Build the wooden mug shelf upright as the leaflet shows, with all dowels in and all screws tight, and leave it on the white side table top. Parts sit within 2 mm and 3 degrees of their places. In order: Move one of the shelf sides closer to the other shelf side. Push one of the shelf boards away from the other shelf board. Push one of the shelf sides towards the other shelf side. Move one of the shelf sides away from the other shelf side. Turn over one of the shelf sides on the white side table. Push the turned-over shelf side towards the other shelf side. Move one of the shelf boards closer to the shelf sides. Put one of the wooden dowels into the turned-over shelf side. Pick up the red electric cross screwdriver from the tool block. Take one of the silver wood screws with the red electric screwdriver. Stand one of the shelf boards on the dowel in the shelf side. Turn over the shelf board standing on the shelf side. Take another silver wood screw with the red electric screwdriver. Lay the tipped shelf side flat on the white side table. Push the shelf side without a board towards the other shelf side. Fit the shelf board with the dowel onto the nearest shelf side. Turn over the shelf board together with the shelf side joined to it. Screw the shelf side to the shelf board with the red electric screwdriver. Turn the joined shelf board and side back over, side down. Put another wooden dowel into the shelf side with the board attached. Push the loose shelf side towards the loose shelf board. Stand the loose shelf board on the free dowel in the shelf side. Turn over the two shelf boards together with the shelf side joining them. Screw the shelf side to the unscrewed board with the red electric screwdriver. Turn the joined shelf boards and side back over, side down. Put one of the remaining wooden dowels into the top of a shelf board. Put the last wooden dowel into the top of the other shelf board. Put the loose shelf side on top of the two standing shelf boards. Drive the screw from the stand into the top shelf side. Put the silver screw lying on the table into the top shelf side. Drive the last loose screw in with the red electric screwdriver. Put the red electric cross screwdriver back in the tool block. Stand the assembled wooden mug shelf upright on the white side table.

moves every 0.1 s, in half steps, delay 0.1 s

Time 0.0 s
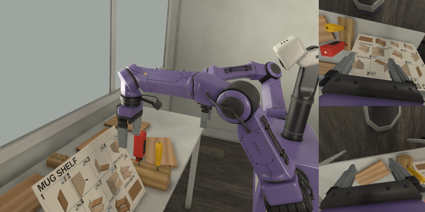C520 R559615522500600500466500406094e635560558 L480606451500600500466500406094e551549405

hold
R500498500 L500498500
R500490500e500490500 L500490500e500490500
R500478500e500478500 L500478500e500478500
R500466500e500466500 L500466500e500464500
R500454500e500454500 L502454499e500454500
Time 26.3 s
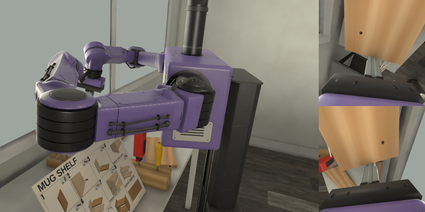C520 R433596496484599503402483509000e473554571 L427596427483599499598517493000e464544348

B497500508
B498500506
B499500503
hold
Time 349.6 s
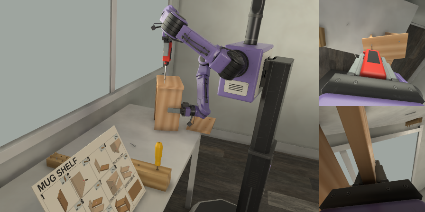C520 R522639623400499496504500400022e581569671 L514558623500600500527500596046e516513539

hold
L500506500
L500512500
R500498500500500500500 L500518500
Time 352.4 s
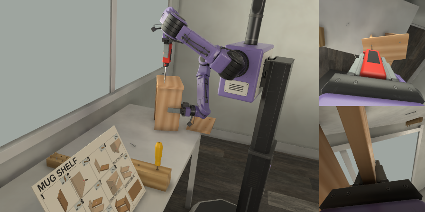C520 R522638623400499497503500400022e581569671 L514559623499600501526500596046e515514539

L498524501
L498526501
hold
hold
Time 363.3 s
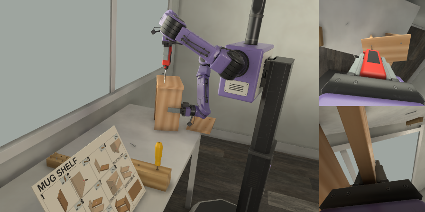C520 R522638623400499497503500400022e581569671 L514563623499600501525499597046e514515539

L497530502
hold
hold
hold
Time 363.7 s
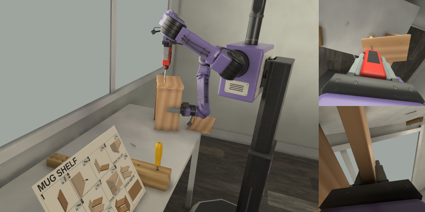C520 R522638623400499497503500400022e581569671 L514563623499600501525499597046e514515539

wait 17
L498486501499504498500
L496448493500502500500
L480434463500500500500
L463436425
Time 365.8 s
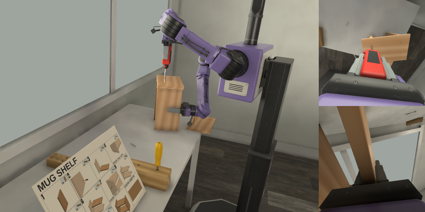C520 R522638623400499497503500400022e581569671 L513560622499600501526500597046e514515539

L449464393
L438486379
L433498375
L433500375
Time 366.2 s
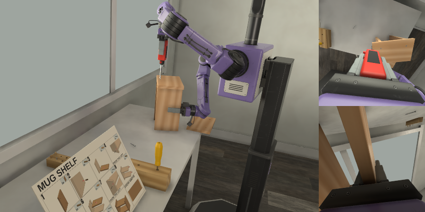C520 R522638623400499497503500400022e581569671 L505554606499600502525499597046e515512526

L435500373
L434502372
L434502372
L434504372
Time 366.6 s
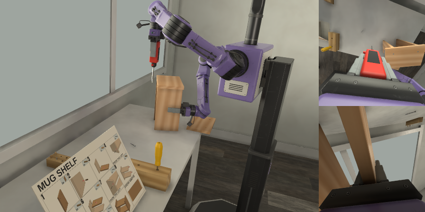C520 R522638623400499497503500400022e581569671 L495554586499600502525499597046e516515508

L434502372
L432502373
L432502373
L432502373
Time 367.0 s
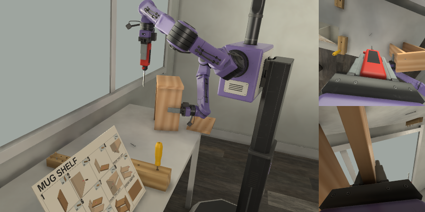C520 R522638623400499497503500400022e581569671 L484555566499600501525499597046e520519493

L434502372
L434502372
L434502372
L432502373
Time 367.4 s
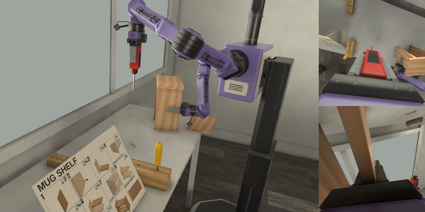C520 R522638623400499497503500400022e581569671 L473556545499600502525499597046e525524484

L432502373
L432502373
L434502372
L437502377
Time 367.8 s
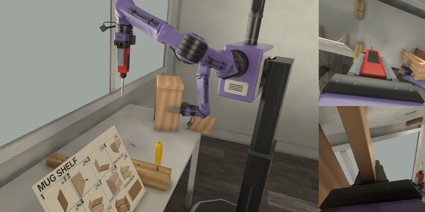C520 R522638623400499497503500400022e581569671 L462556525499600502525499597046e528527479

L455500411
L472498449
hold
hold
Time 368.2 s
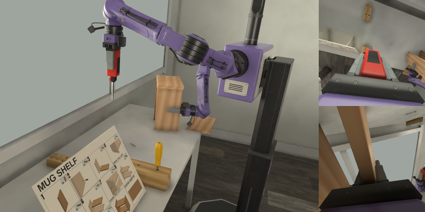C520 R522638623400499497503500400022e581569671 L455557511499600501525499597046e529528477

L500498500
hold
hold
R498486513490498499500
R498472529478498499500
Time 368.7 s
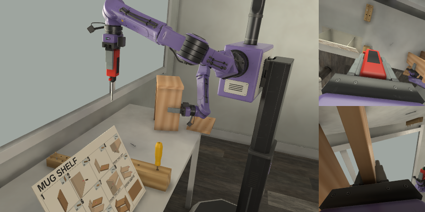C520 R522638623400499497503500400022e581569671 L455557511499600501525499597046e529528478

R496454549464498498500
R495446563457498498500
R494444573451500496500
R494446577450500497500
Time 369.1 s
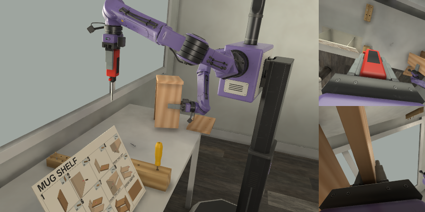C520 R522633629400499496504486401022e583563676 L455557511499600501525499597046e529528478

R493452583450500497500
R494454580450500497500
R495452563451502499500
R496448537451506499500
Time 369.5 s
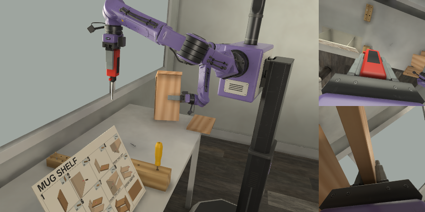C520 R521625641400500497503459409022e589553684 L455557511499600501525499597046e529528478

R497446511452506501500
R498446497456508500500
R498450489460508503500 L504496495501500502500
R498462485462508506500
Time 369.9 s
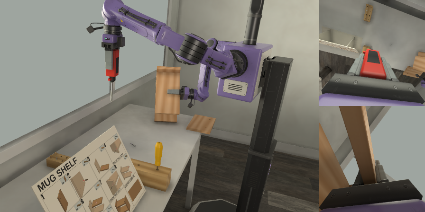C520 R520619646400502501498432426023e593547689 L454557512499600501525500597046e528528478

R499480482462508506500
R498492480462508506500 L504496500
R497498479462506506500
R496500474462506506500
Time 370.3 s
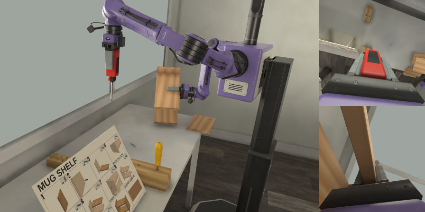C520 R520615644400502505496415448023e594548689 L455557512498600501525500597046e529528477

R497498472462508506500
R499496470462508506500
R499492470462508506500e495534491
R498488469460508507500e495532491
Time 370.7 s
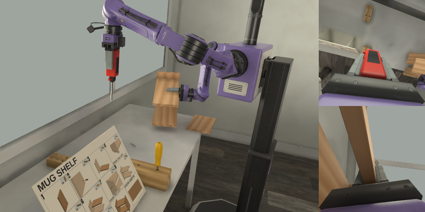C520 R519616640401502510496404473022e593554688 L455557511498600501525499597046e529528477

R498482469460508507500e494528490
R497476467459508510500e495526491
R497472467459506510500e493522488
R497468467459508510500
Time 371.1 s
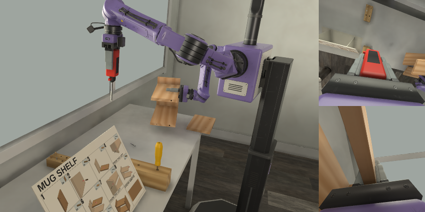C520 R518615635401502515498400499022e592559687 L455557512498600501525499597046e529528477

R498462469459506510500
R498460469459508510500
R498458469459506513500
R497460472459508513500
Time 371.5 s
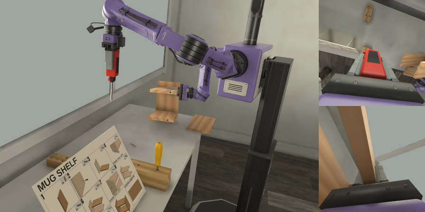C520 R517611630402502519502403525022e591562686 L455557511498600501525499597046e529528477

R498464473457508514500
R499470475457508514500
R500478477455508515500
R500486479455506515500
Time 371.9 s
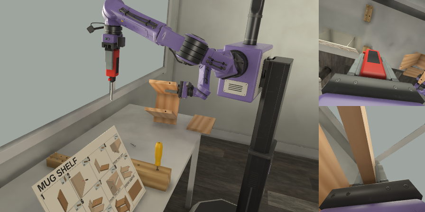C520 R516606626403502524510413548022e590564684 L455557511498600501525499597046e529528477

R501500481455506515500
R502514483455506515500
R502530487455508515500
R504542495455508515500
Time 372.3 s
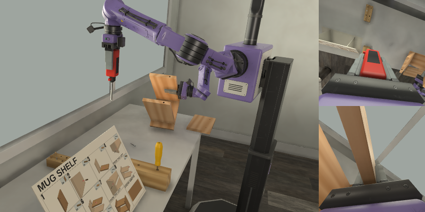C520 R515606623404502527518429568022e589569681 L455557511498600501525499597046e529528477

R510550513454508516500
R519552536454506516500
R527552561454504516500e546528531
R530552580454502516500
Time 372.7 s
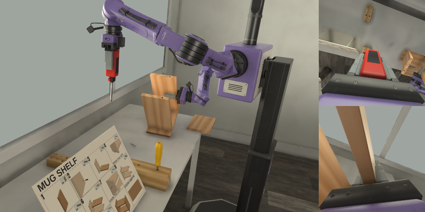C520 R516615623405502531526450583022e590576679 L455557511498600501525499597046e529528477

R533558587454502516500
R531560584455502515500
R527560574459502513500
R523556563465502511500
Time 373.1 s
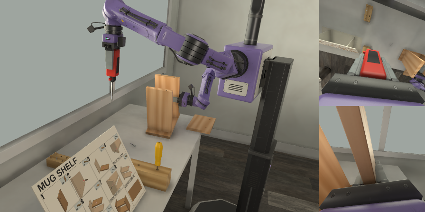C520 R520624637405501530529478593022e599579686 L455557512498600501525499597046e529528477

R520546551473502509500
R516536539478502506500
R512522525
hold
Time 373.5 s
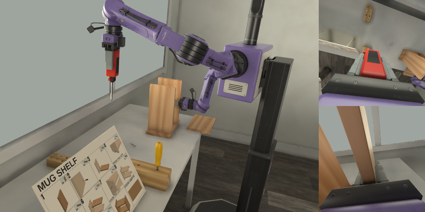C520 R523633645405501530530497595022e604580688 L455557511498600501525499597046e529528477

hold
R504498502500502500500
hold
hold
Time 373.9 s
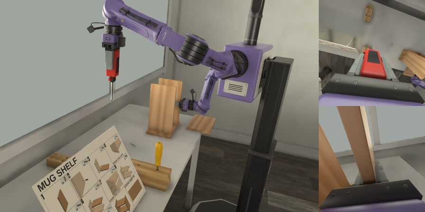C520 R524634647405501530530500595022e605580689 L455557511498600501525499597046e529528477

hold
hold
R503502501500500500522
hold
hold
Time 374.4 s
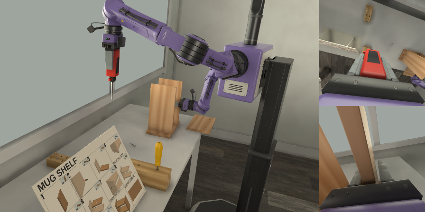C520 R524634647405501530530500595044e605580689 L455557511498600501525499597046e529528477

hold
hold
hold
hold
R543498486
